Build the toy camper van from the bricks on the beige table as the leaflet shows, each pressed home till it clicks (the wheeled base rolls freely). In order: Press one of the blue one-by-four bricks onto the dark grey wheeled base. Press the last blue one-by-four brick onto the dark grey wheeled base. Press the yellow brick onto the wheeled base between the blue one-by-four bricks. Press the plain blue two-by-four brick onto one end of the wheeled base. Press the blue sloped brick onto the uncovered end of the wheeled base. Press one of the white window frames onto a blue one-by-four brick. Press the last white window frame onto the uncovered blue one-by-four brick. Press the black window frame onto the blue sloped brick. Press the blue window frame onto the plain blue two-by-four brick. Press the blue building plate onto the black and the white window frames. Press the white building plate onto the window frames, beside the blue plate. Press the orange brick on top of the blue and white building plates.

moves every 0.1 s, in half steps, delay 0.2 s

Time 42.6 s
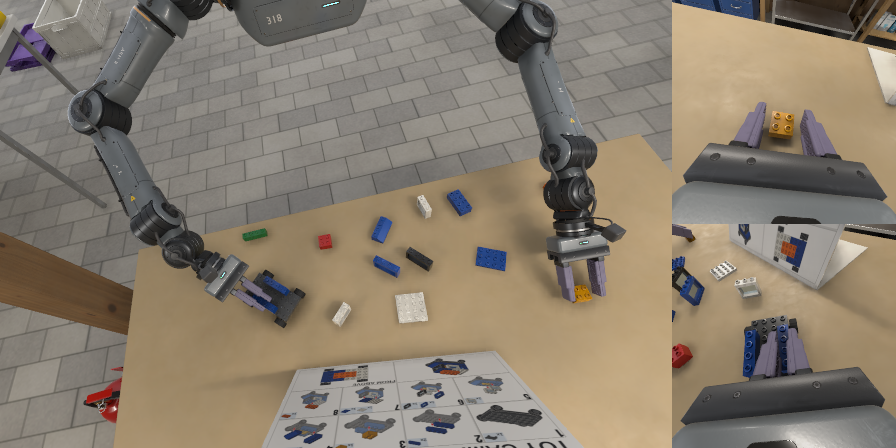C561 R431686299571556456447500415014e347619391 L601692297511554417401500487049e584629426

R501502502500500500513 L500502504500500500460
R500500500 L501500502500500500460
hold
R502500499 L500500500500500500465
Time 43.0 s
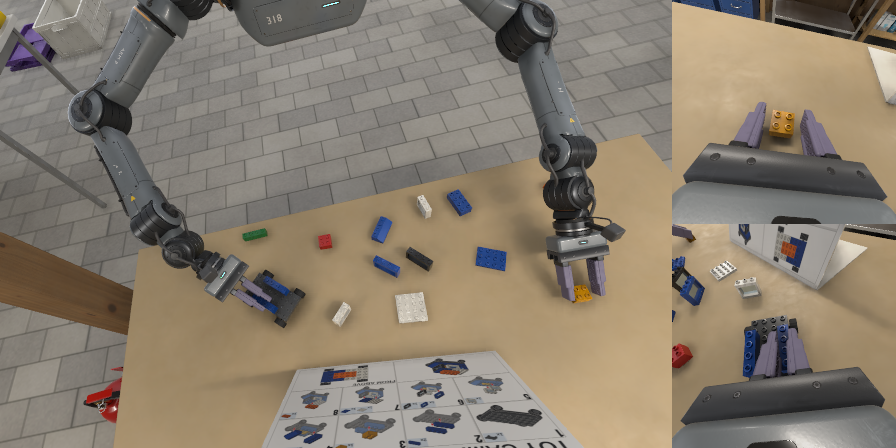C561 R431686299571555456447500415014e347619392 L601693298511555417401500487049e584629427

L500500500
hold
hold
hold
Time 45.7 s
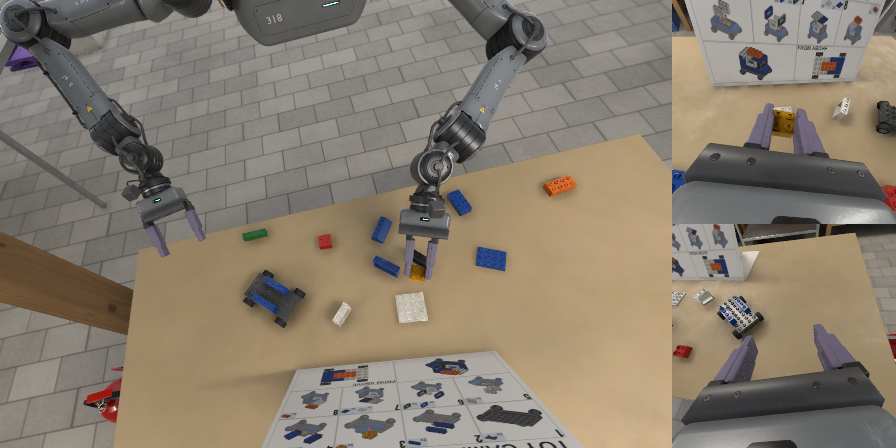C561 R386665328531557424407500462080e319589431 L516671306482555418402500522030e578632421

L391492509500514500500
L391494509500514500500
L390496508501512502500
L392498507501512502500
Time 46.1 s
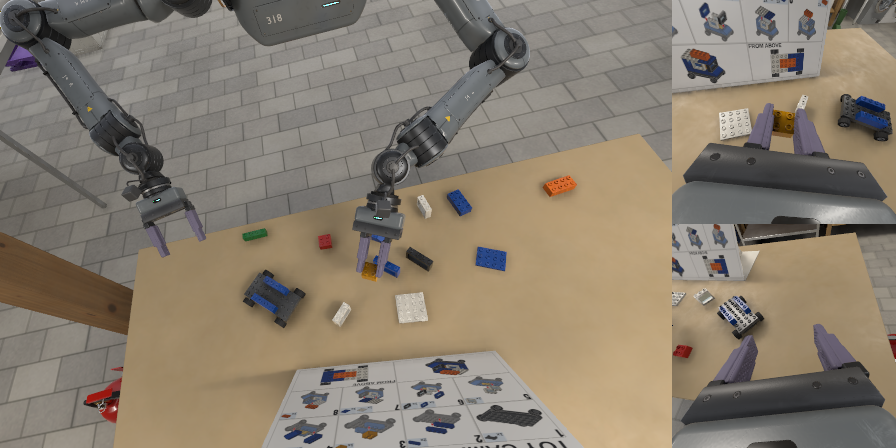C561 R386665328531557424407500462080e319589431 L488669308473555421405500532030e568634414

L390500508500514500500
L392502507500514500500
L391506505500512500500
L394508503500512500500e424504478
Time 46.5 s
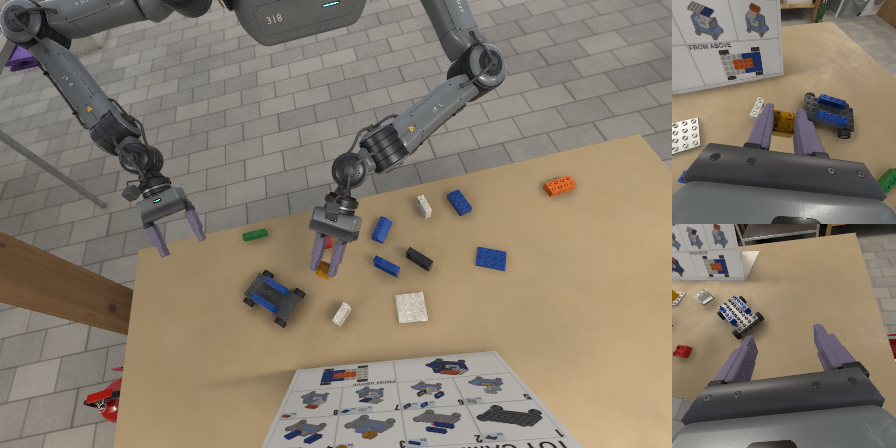C561 R386665328531557424407500462080e319589431 L464668310465555424409500542030e554635406

L409514501500510500500
L432518499500508500500
L456518496498506501500
L476516496498504501500
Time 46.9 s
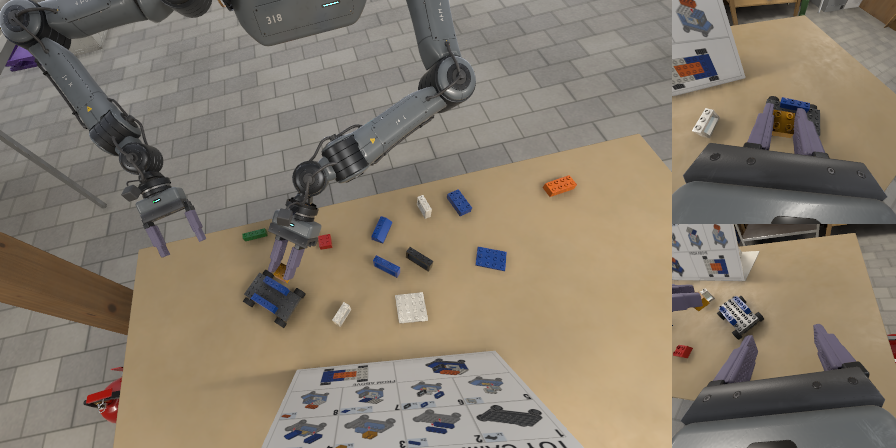C561 R386665328531557424407500462080e319589431 L441670310459555428413500550030e538636401

L490512495
L496508498500502500500
hold
hold
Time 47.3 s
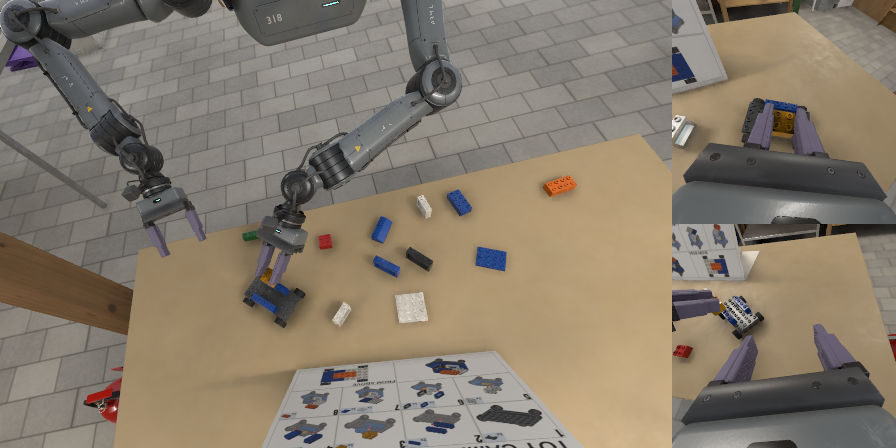C561 R386665328531557424407500462080e319589431 L434674309456554429415500552030e532635400

hold
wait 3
L501500497
hold
L499498498
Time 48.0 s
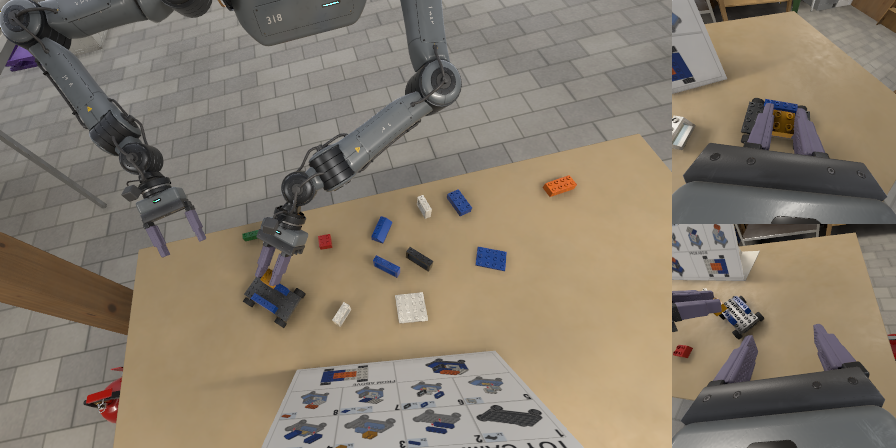C561 R386665328531557424407500462080e319589431 L434674309455554429415500553030e532635400

hold
hold
hold
L491508485502500499500
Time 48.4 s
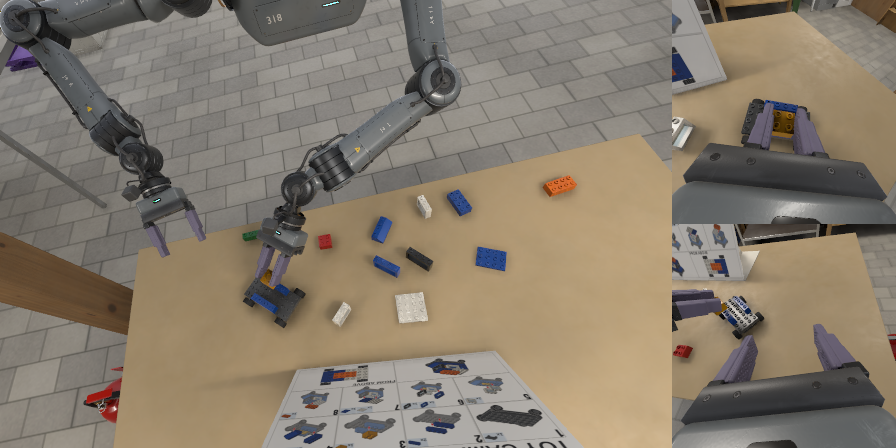C561 R386665328531557424407500462080e319589431 L434674309455554429415500553030e532635399

L481516469
L483518471502500499500
L491518485
L498516497
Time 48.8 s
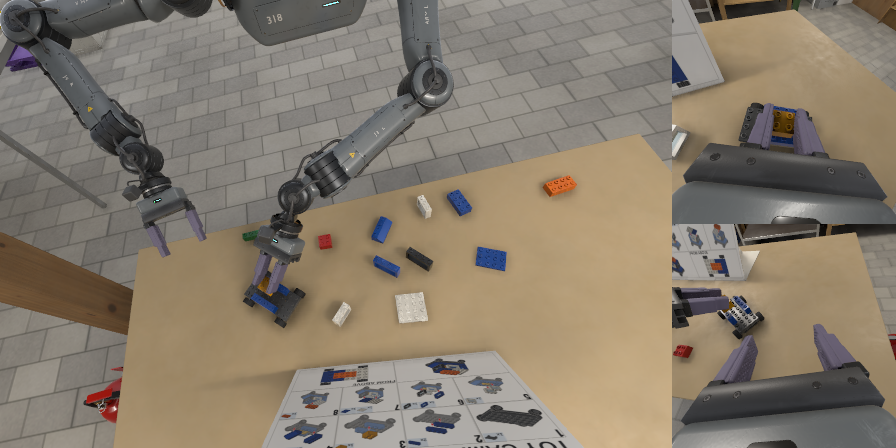C561 R386665328531557424407500462080e319589431 L432676306456555429415500553030e527634398

L502512499
L500508500
hold
L500504500
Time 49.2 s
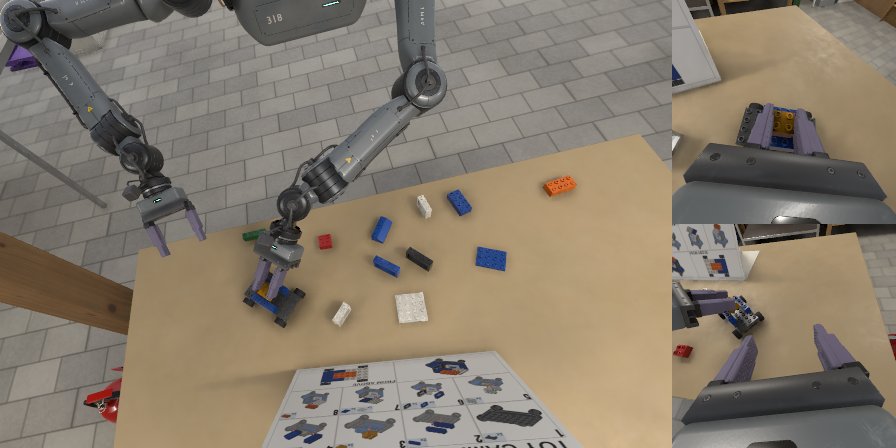C561 R386665328531557424407500462080e319589431 L431679303456556430415500553030e524634398

hold
L500506500
L500508500
hold
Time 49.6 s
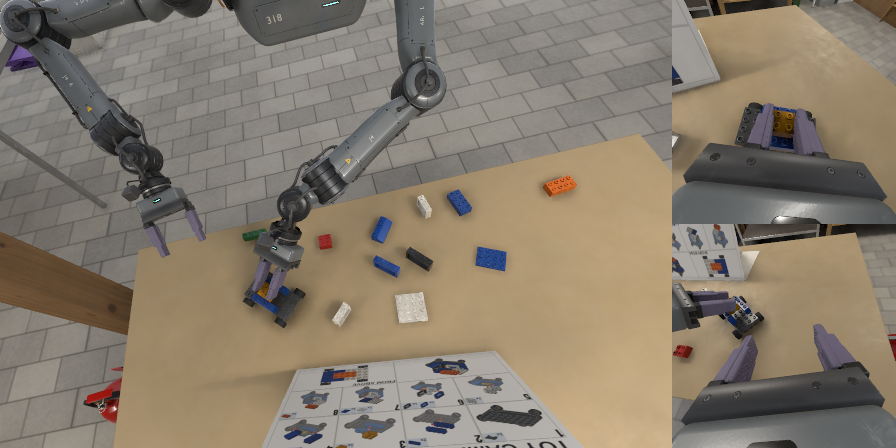C561 R386665328531557424407500462080e319589431 L431680303456556430415500553030e524634398

hold
hold
hold
L500502500
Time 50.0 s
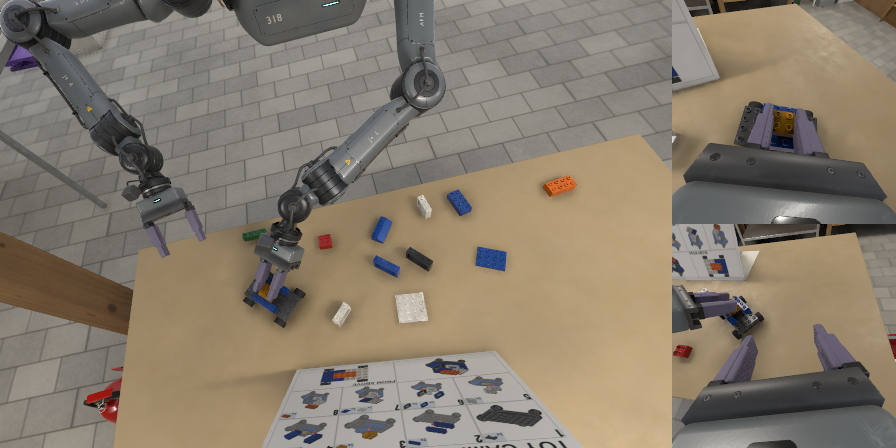C561 R386665328531557424407500462080e319589431 L431681303456556430415500553030e524634398

L500506500
L501508502
L500510500
L500508500
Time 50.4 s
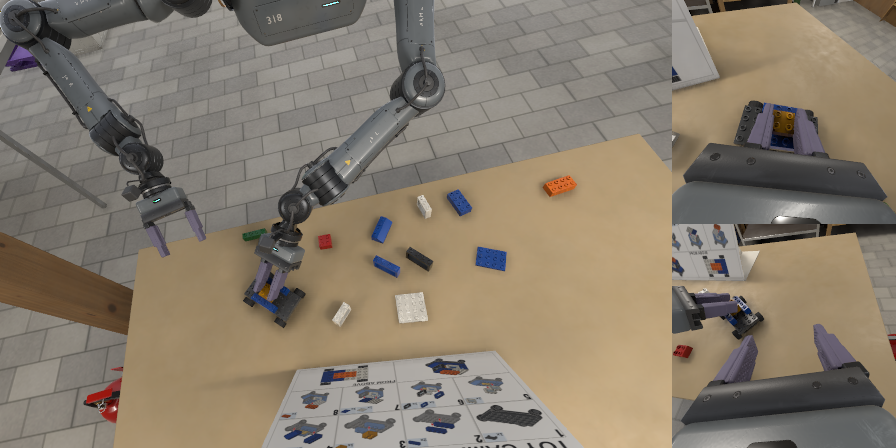C561 R386665328531557424407500462080e319589431 L431682303456556430415500553030e523634398

L500504500
L500504500
hold
L500502500
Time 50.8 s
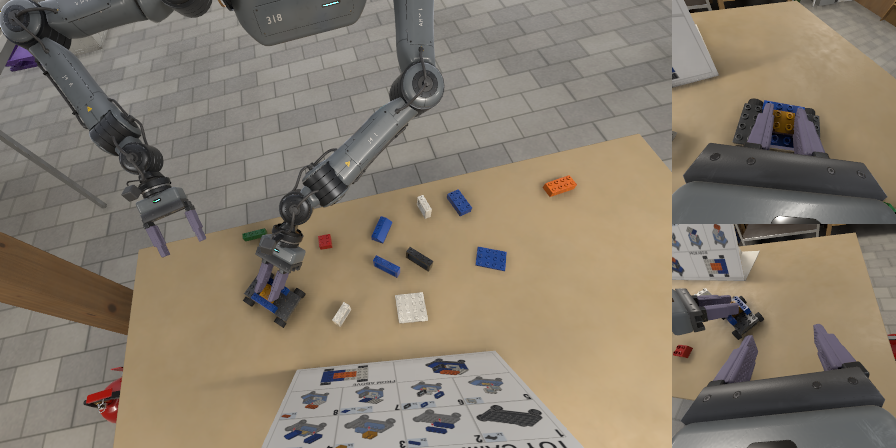C561 R386665328531557424407500462080e319589431 L431683303456556430415500553030e523635399

L500504500
L501510502502500499500
L502516503
L503522505503500498500
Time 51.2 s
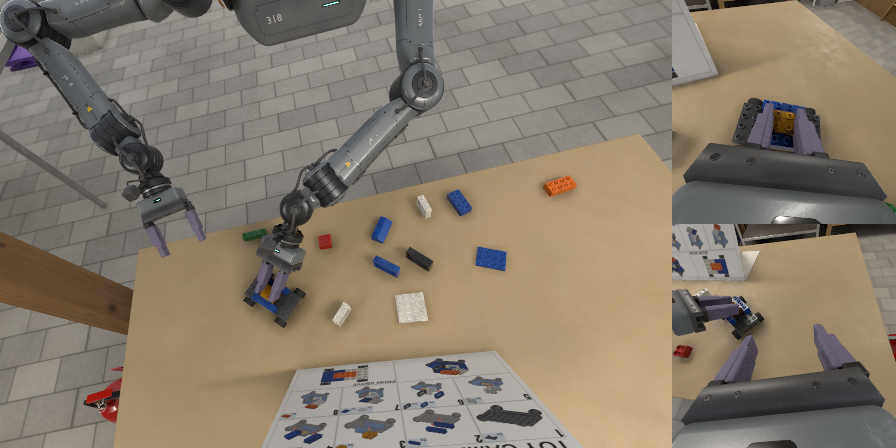C561 R386665328531557424407500462080e319589431 L431684303456556430415500553030e523635399

L503526505
hold
L503522505
hold
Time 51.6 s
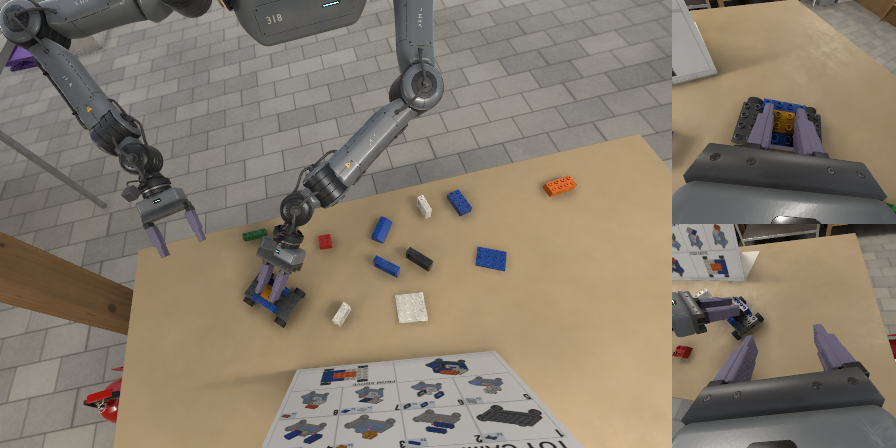C561 R386665328531557424407500462080e319589431 L431685303456555429415500553030e523635399

hold
hold
L502512503503500498500
L500502500502500499513
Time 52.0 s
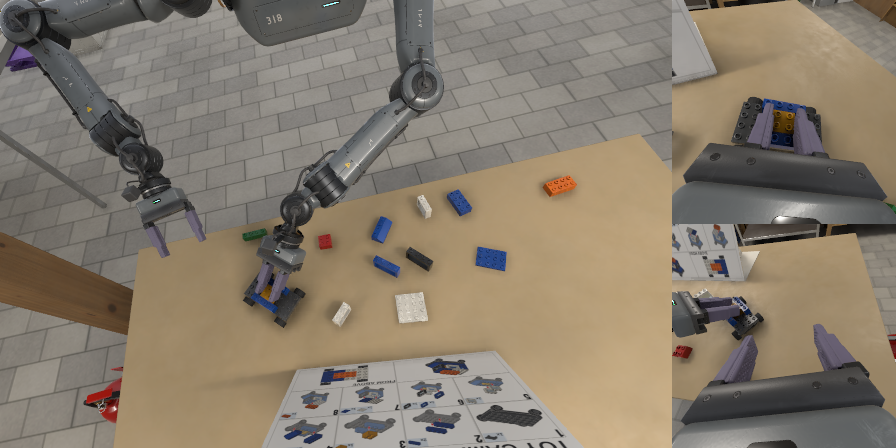C561 R386665328531557424407500462080e319589431 L431685303456555429415500553030e523635399

L500500500500500500500
hold
hold
hold
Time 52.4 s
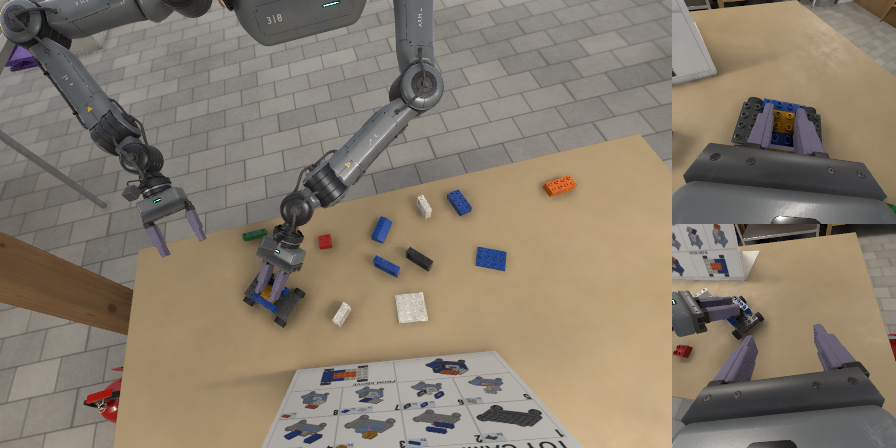C561 R386665328531557424407500462080e319589431 L431685303456555429415500553030e523635399

L500500500
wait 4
R501498502 L500496500
R507480503500498500500 L503480501
R515462502500494500500 L509462504500502500500
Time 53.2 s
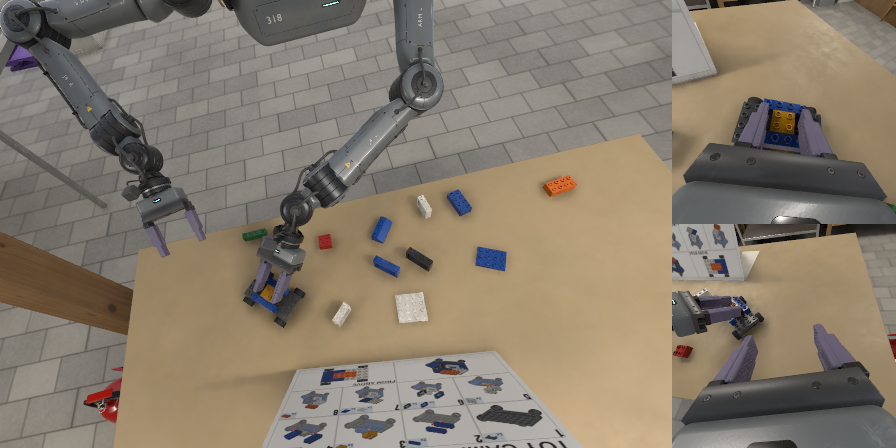C561 R386665328531557424407500462080e319589431 L431685303456555429415500553043e523635399

R543454505501484502500 L532448514502506499500
R571454509502478503500 L556444523502508499503e576498506
R594466516502474503500 L577450531502510499500
R605478519502472503500 L588460538502512499507
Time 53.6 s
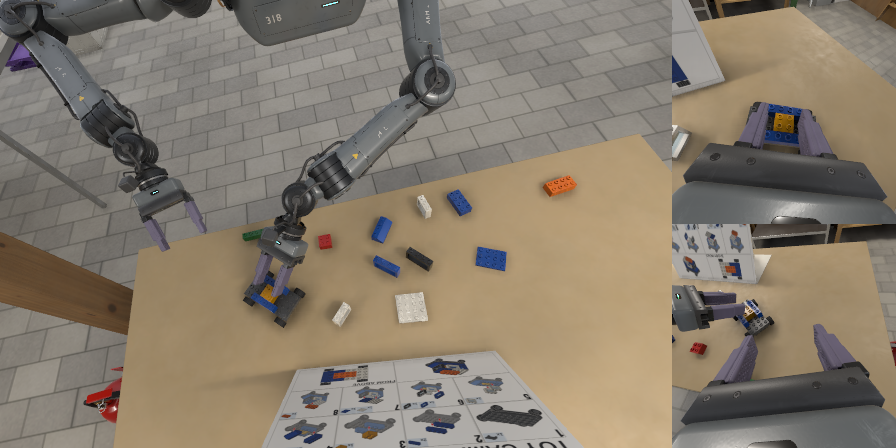C561 R392656329536558427411499455080e319587432 L435675306454556431417500555043e529634398

R610488520502470503500 L593464542500514500500
R609494519502470503500 L593470542502514499504
R609500519501472502500e529544436 L595476541502512499500
R609504519501472502500e537540429 L596478543502512499504
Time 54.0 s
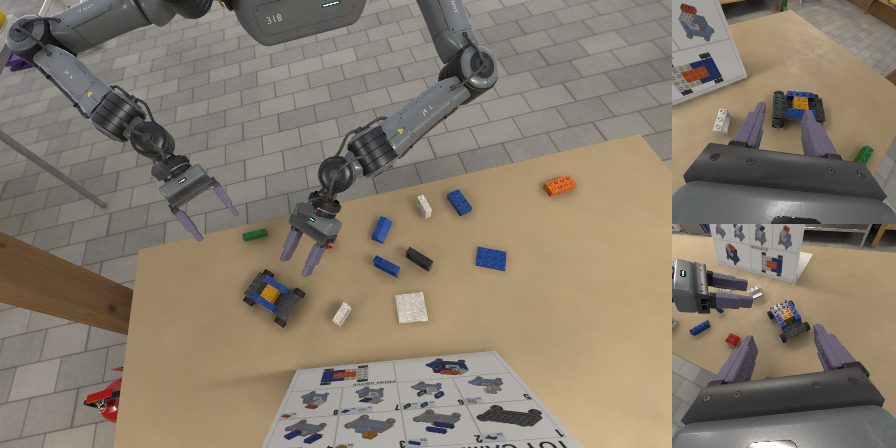C561 R415652333550560437423498436080e321594423 L454666314448556435422500563054e550633403

R610508520502470503500 L597482545502514499500
R608512521502470503500 L596482543502514499504
R607514520500472504500 L596484543502514499500
R606516521500472504503 L596486543502512499503
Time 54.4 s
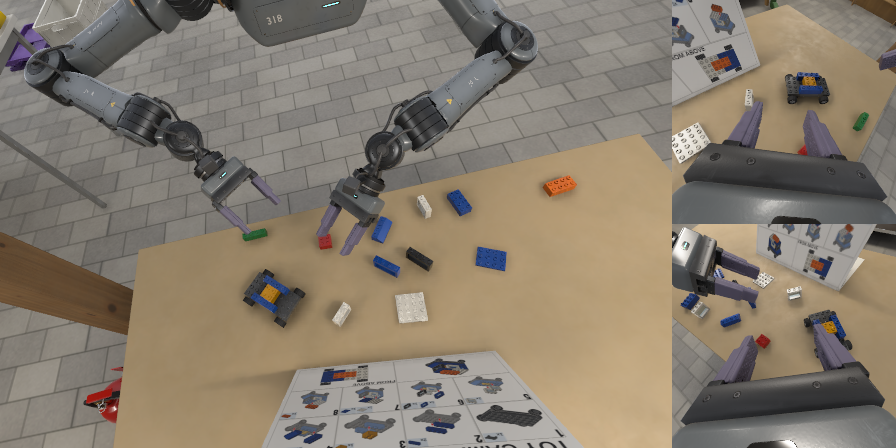C561 R440653338561562451439497421080e329603408 L476661324443557441428500570062e570629412

R606516521502472503500 L597486545502512499500
R606518521502472503500 L598486544502514499500
R606520521502470503500e580522438 L598488544501514497500
R604522522502470503500 L596490543502512499500
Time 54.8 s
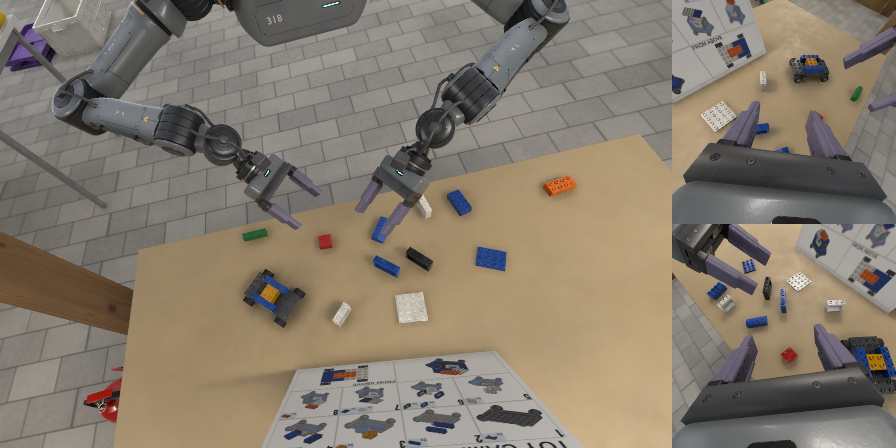C561 R464657342568564465458496409083e343613393 L497657333438558447435500576065e587623425

R602522523502472503500 L596492543502512499500
R602526523502472503500 L596492543502512499500
R601526521500472504500 L596492543502512499500
R601526521500472504500 L598494544502514499500
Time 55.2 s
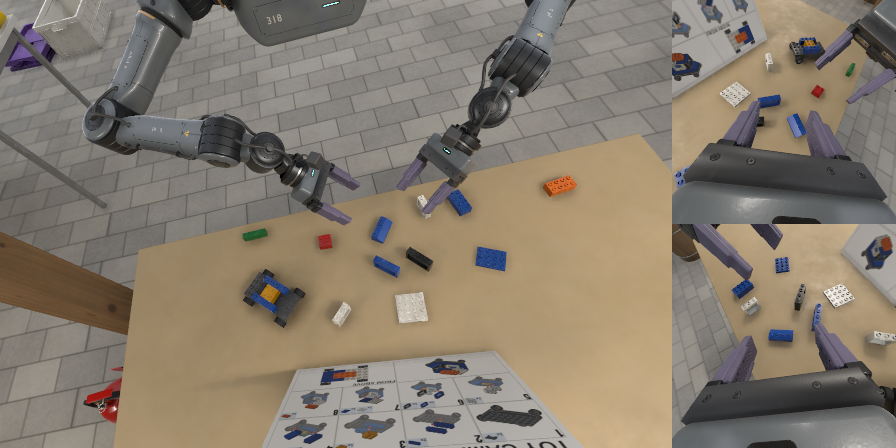C561 R487662347572567482480496402083e362618380 L519655343434559454443501582065e598614440

R601528521502472503500 L598496544500514500500
R599530522502472503500 L597496542500512500500
R598532523502472503500 L597498545501512497500
R598532523502472503500 L597500545501512497500
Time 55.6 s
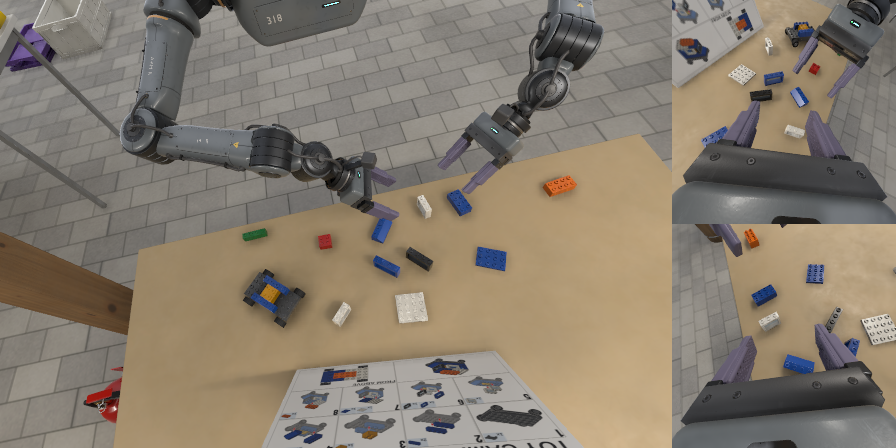C561 R510668352572569499502497400083e384620372 L541654353430560460451501587065e605606453

R598536523502472503500 L598502544502512499500
R592538522499472503500 L595504541502512499500
R577536519499476503500 L582506535502510499500
R560534515501480502500 L564510529502510499500
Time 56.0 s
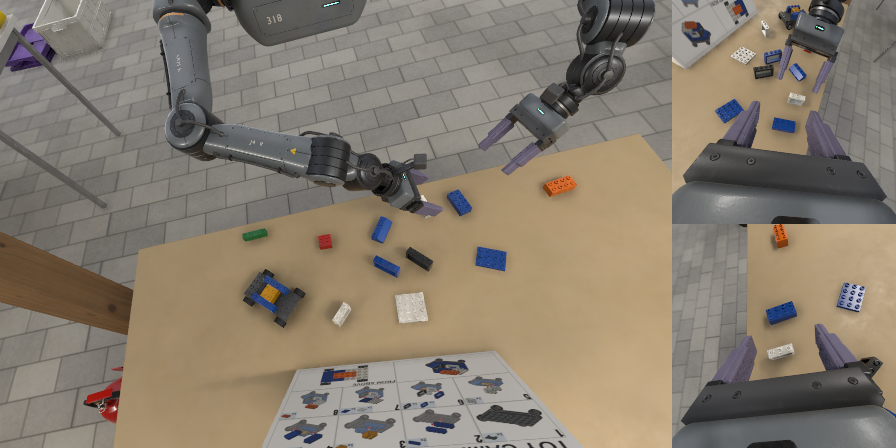C561 R532676357569571516524499403083e411618370 L562654363428561467459501591065e607600461

R538528510501486502500 L542514519
R522520505499492503500 L522514510500504500500
R508510502 L509510507
R500504500
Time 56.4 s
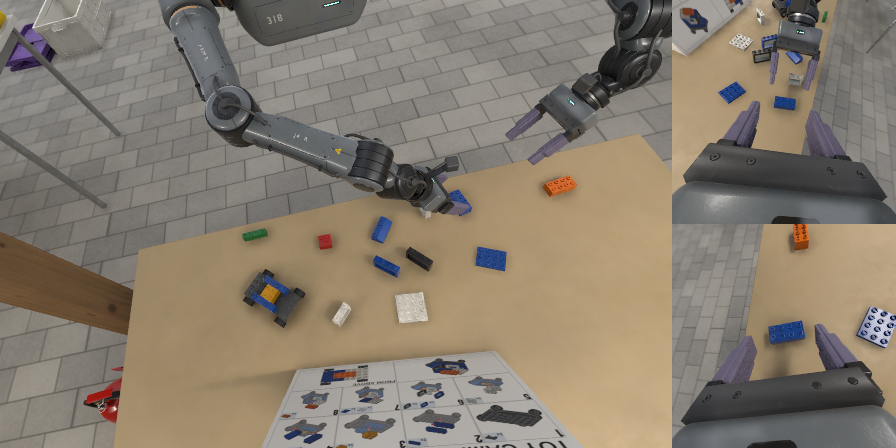C561 R544683360565572526537500407083e432616374 L575656368426561472464500593065e607599461

hold
hold
R508500502
R517504506
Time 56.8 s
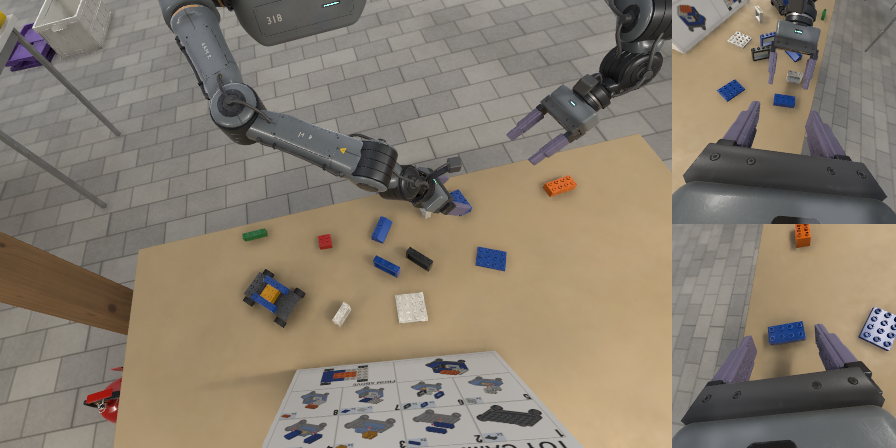C561 R544684360564572526538500407083e434615375 L576657369426561472465500594065e607599461

R527524510
R531546512
R522544510
R512528504
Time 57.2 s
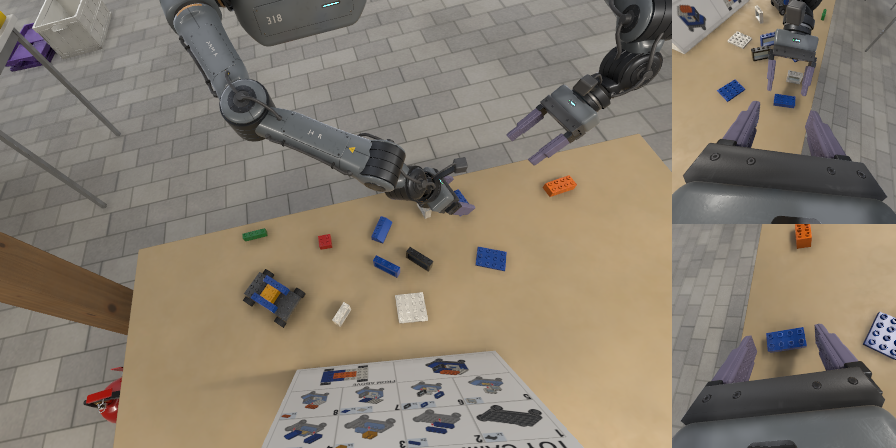C561 R549687362564572526538500408083e439615377 L576657369426561472465500594065e607599461

R504516500
R502510499
hold
R500502500
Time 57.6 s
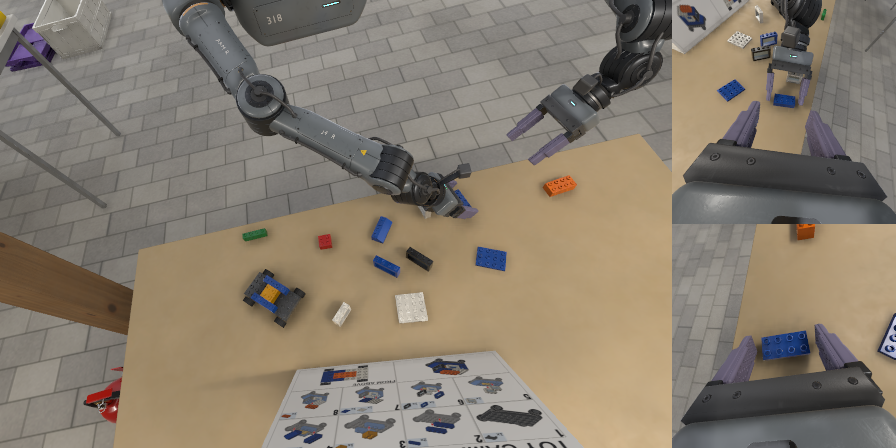C561 R551693363564572526538500407083e445618382 L576657369426561472465500594065e607599461

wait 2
R500500500500500500460
R500500500500500500460
R500500500500500500460
hold
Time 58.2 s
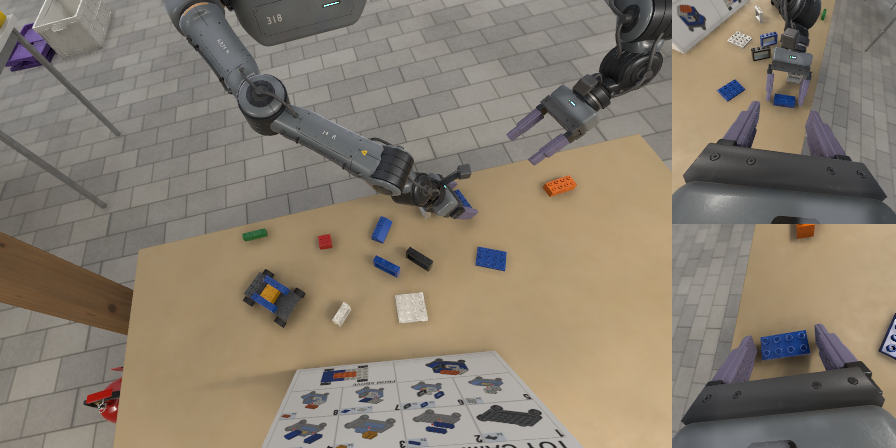C561 R551694363564572526538500407083e446618382 L576657369426561472465500594065e607599461

R500500500500500500460
R500500500500500500460
R500496500500500500490
R498480501500502500490
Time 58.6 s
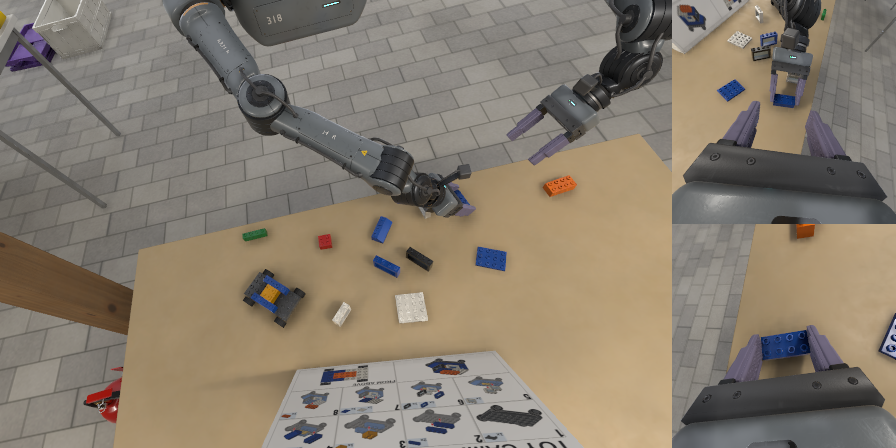C561 R551694363564572526538500407062e446618382 L576657369426561472465500594065e607599461

R493460497500504500490
R478440490500510500500
R461426486502514499500
R438428479502516499500
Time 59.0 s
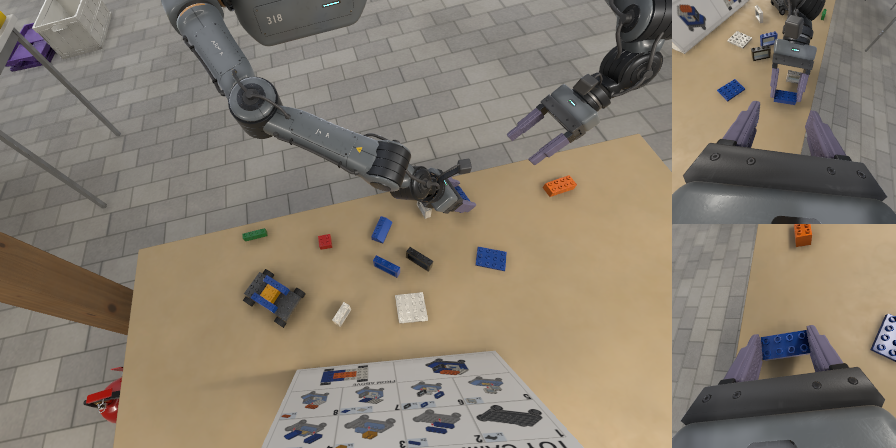C561 R551689363565572525536500407062e442617379 L576657369426561472465500594065e607599461

R422436475500518500500
R412448474500518500500
R408458471502518499500
R404468469503518501500e401506494
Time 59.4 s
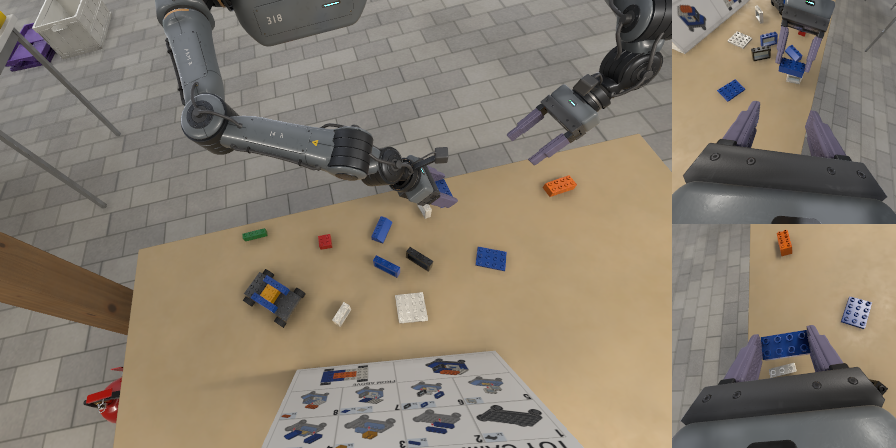C561 R535672357568572515522499402062e421615370 L576657369426561472465500594065e607599461

R402474468501516502500
R402478468500516500500
R402482468500518500500
R401488466500518500500
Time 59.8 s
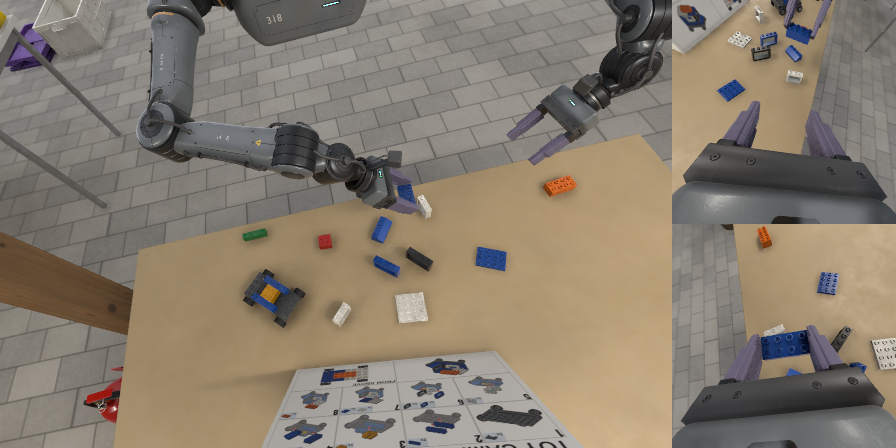C561 R514665350569572506509500400062e398616368 L576657369426561472465500594065e607599461

R401492466500518500500
R399492467500518500500
R398494466500518500500
R397498464500518500500
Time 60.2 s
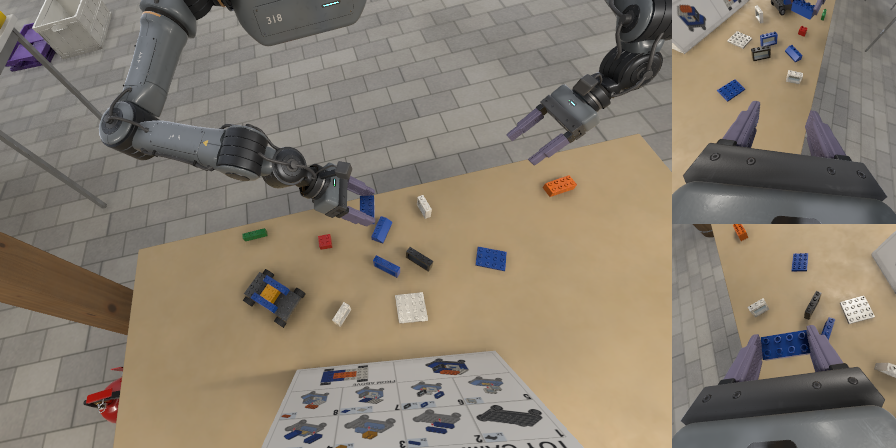C561 R494663344569572497496500400062e377615372 L576657369426561472465500594065e607599461

R399502465500518500500
R399502465500518500500
R398504466500518500500
R397508464500520500500
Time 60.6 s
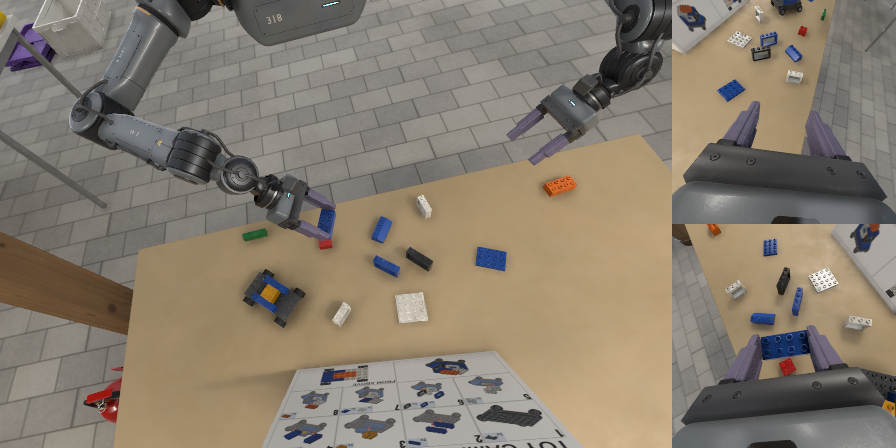C561 R468662335568572486480499402062e358613380 L576657369426561472465500594065e607599461

R398510463500520500500
R398514463500518500500
R400516462500518500500
R402522461500518500500
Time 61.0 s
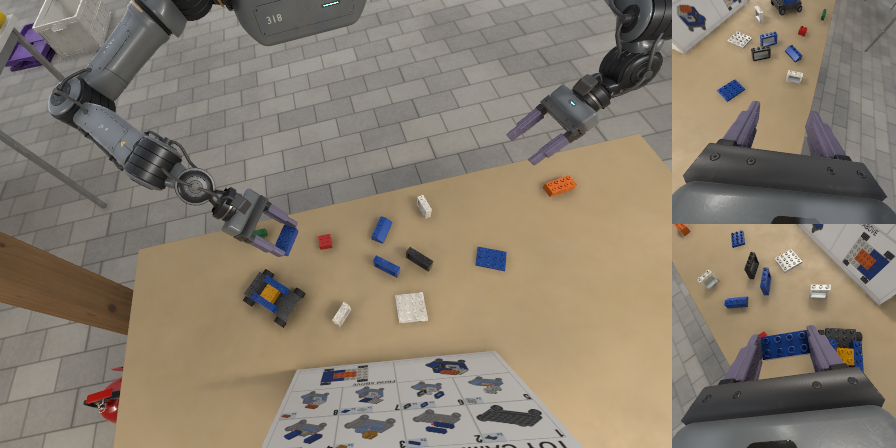C561 R445664327565572476466500406062e344610390 L576657369426561472465500594065e607599461

R405526462501518502500
R421530466500516500500
R442530469500514500500
R467528480500510500500
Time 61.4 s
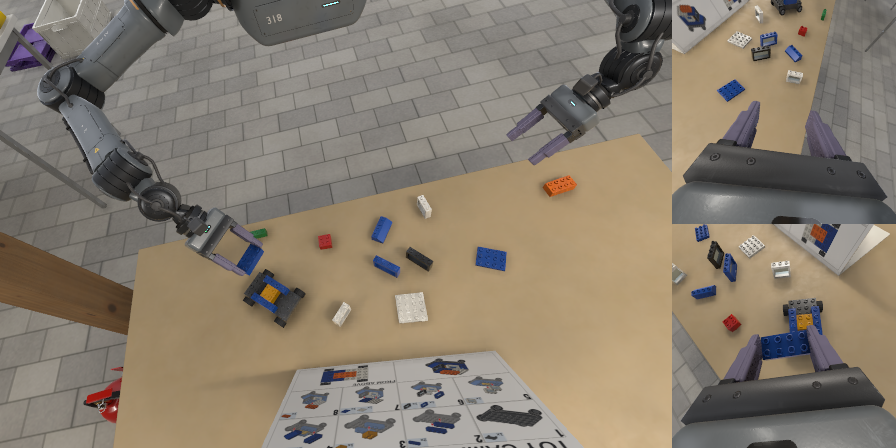C561 R424669319561572468453500412062e336608399 L576657369426561472465500594065e607599461

R486522488498506501500
R496516493
R501510497
hold
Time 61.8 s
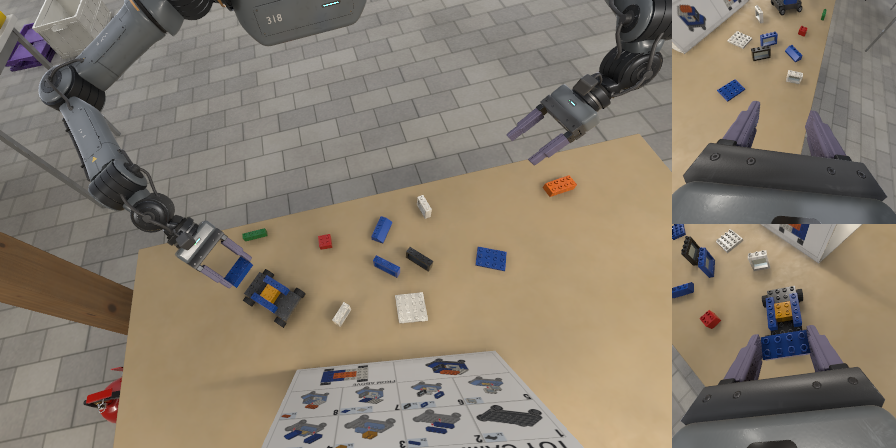C561 R417674315559572464448499415062e335609401 L576657369426561472465500594065e607599461

R502500499
hold
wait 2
R517506490500502500500
R531514481
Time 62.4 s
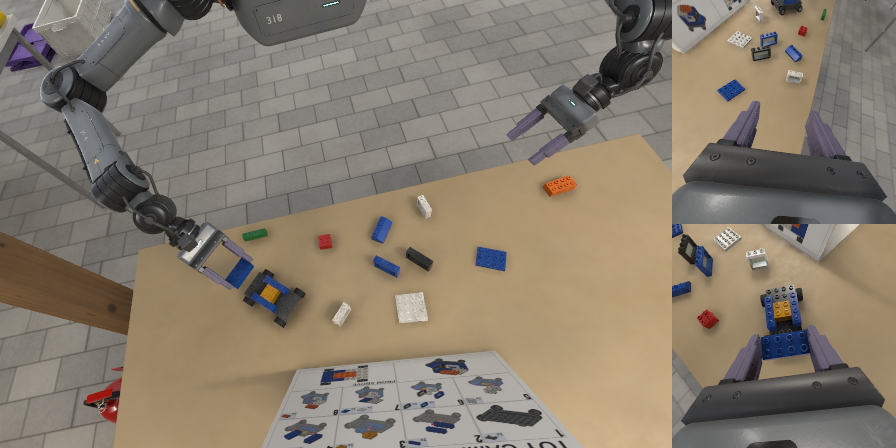C561 R418675314559572463448499415062e335610400 L576657369426561472465500594065e607599461

R529518483
R517518490
R503522498500502500500
R500522500
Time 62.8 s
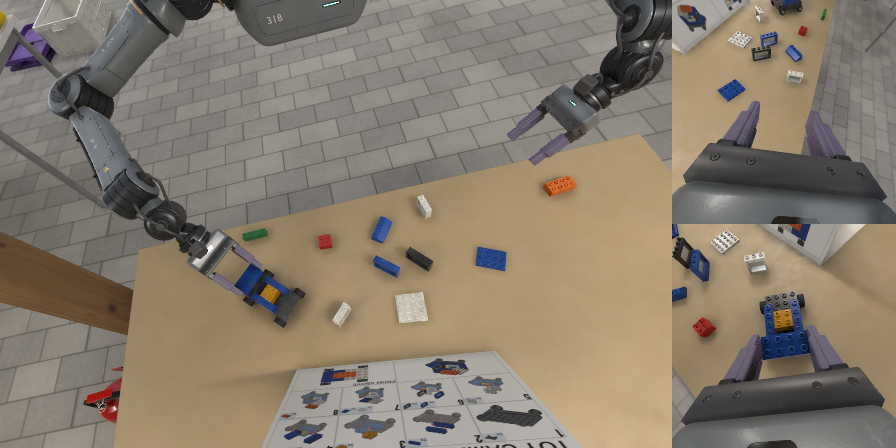C561 R423678311559572463447499415062e339612397 L576656369426561472465500594065e607599461

R500520500
R502516499
R502512499
R500508500
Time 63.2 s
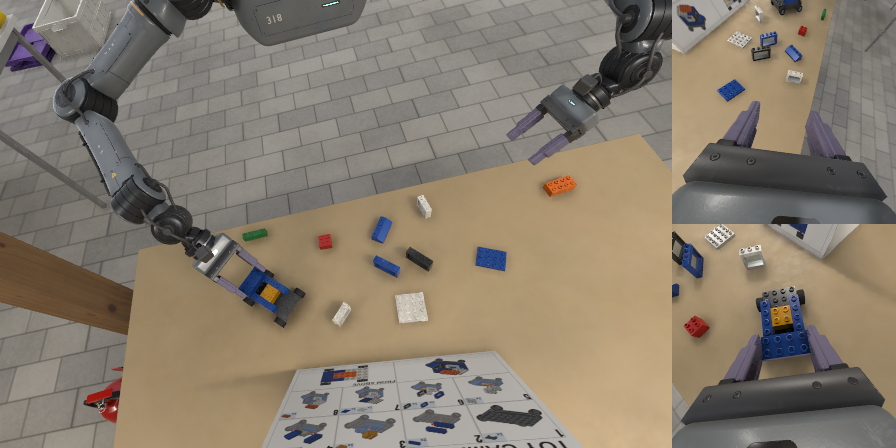C561 R423682311558572463446499416062e340614396 L576657369426561472465500594065e607599461

R500506500
R500504500
R500504500
R500504500
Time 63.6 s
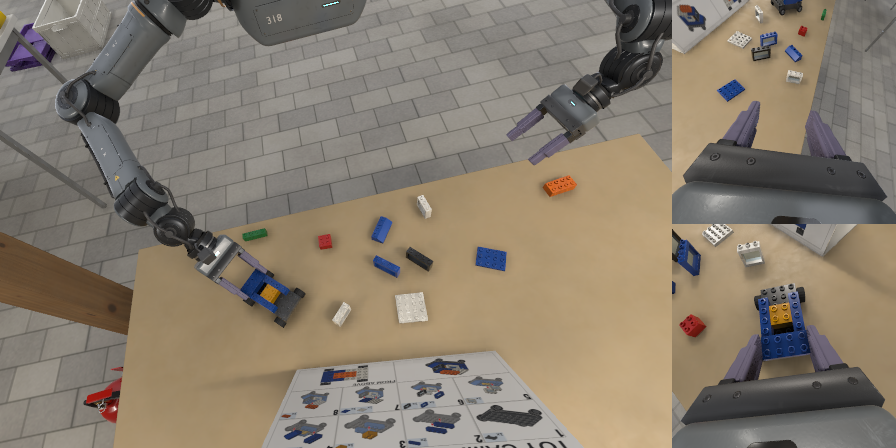C561 R423684311558572463447499416062e341615396 L576657369426561472465500594065e607599461

R499510503501500502500
R500516504
R500524507502500503500
R496530509505500504500
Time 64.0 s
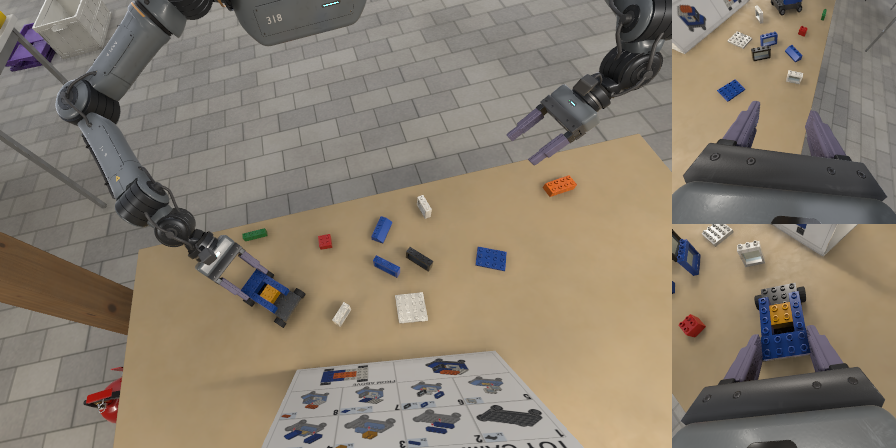C561 R424685311559572462447499415062e341616396 L576657369426561472465500594065e607599461

R495532510
R496528509503500505500
hold
hold
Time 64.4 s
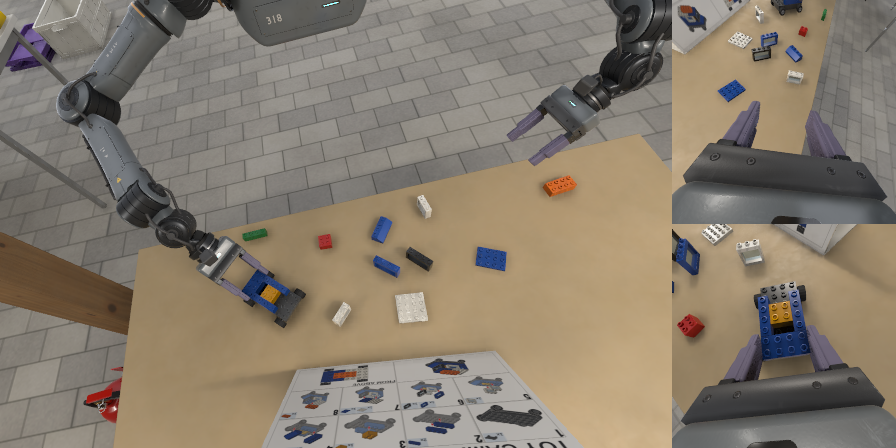C561 R424686310559572463447500415062e341616396 L576657368426561472465500594065e607599461

hold
hold
R499512505502500503500
R498502501500500500513
